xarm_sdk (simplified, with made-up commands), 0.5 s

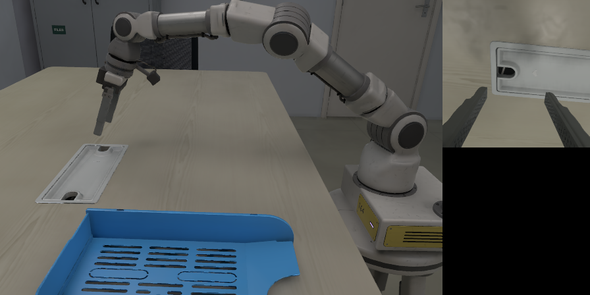R 719 -43 78, 34 0 -94, 0 100 0, 80. Camera 441 834 401, -1 -92 -40, -100 0 3
arm.set_servo_cartesian([719.5, -42.8, 78.2, -179.8, 20.0, -179.9])
arm.set_gripper_position(850)

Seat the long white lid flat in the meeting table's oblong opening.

arm.set_servo_cartesian([715.4, -43.9, 92.6, -179.8, 19.9, -179.8])
